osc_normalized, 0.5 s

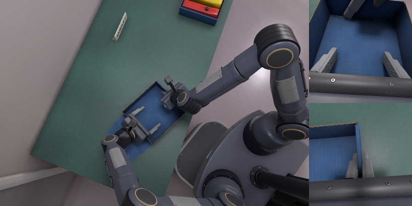R 495 -28 19, 51 -7 -86, -12 -99 0, 6. L 475 102 17, -10 -81 -58, -99 12 0, 91. Base. Camera 375 175 972, 13 -14 -98, -77 -64 -1

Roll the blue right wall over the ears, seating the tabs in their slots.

[0.036, -0.014, -0.025, -0.033, -0.292, 0.003, 0.89, 0.000, 0.000, 0.000, 0.000, 0.000, 0.000, -0.68, 0.000, 0.000, 0.000]
